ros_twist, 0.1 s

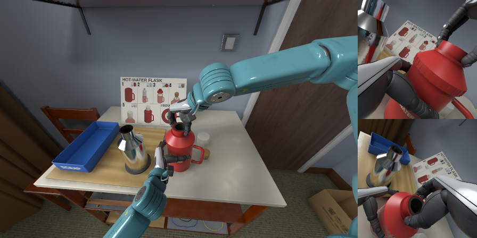R 485 -142 217, 1 0 -100, 92 38 1, 50, tips 14 13 124, 21 77 125, 4 78 125. L 485 -134 107, 37 -89 -27, -92 -38 -1, 96, tips 18 15 122, 23 -101 125, 6 -100 126. Base. Head -20 37. Camera 175 -29 512, 75 -27 -61, -34 -94 0

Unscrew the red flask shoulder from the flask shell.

right_twist: {linear: {x: 0.001, y: 0.003, z: 0.021}, angular: {x: 0.00, y: 0.00, z: 0.00}}
right_gripper: {position: 0.037}
right_thumb: {thumb_x: 0.001, thumb_y: -0.095, thumb_z: 0.015}
right_index: {index_x: 0.001, index_y: 0.061, index_z: 0.010}
right_middle: {middle_x: 0.000, middle_y: 0.041, middle_z: 0.005}
left_twist: {linear: {x: 0.000, y: 0.000, z: 0.000}, angular: {x: 0.00, y: 0.00, z: 0.00}}
left_gripper: {position: 0.086}
left_thumb: {thumb_x: 0.000, thumb_y: 0.000, thumb_z: 0.000}
left_index: {index_x: 0.000, index_y: 0.000, index_z: 0.000}
left_middle: {middle_x: 0.000, middle_y: 0.000, middle_z: 0.000}
cmd_vel: {linear: {x: 0.000, y: 0.000}, angular: {z: 0.00}}
head: {pan: 0.00, tilt: 0.00}
